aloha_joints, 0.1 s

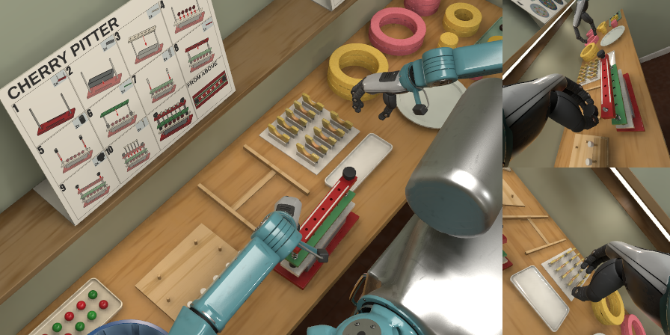R joints 27 91 -45 128 50 -40 42, 397 -354 203, 7 1 -100, 97 23 7, 41, tips 15 19 125, 24 75 125, 7 75 126. L joints 66 41 -82 133 45 -62 36, 338 30 206, 4 -6 -100, -53 85 -8, 22, tips 15 -27 124, 24 -64 125, 6 -64 125. Torso joints 439. Base. Camera -44 588 1383, 38 -44 -82, -76 -65 0
[1.144, 0.714, -1.424, 2.325, 0.792, -1.078, 0.628, 0.23, 0.015, -0.027, 0.124, 0.024, -0.064, 0.125, 0.006, -0.064, 0.125, 0.478, 1.580, -0.778, 2.238, 0.880, -0.695, 0.737, 0.43, 0.015, 0.019, 0.125, 0.024, 0.075, 0.125, 0.007, 0.075, 0.126, 0.439, 0.000, 0.000, 0.000]

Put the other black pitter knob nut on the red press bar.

[1.133, 0.673, -1.429, 2.345, 0.755, -1.120, 0.673, 0.08, 0.016, -0.041, 0.120, 0.023, -0.056, 0.123, 0.006, -0.057, 0.122, 0.478, 1.579, -0.778, 2.238, 0.880, -0.695, 0.737, 0.44, 0.015, 0.018, 0.125, 0.024, 0.076, 0.125, 0.007, 0.075, 0.125, 0.439, 0.000, 0.000, 0.000]
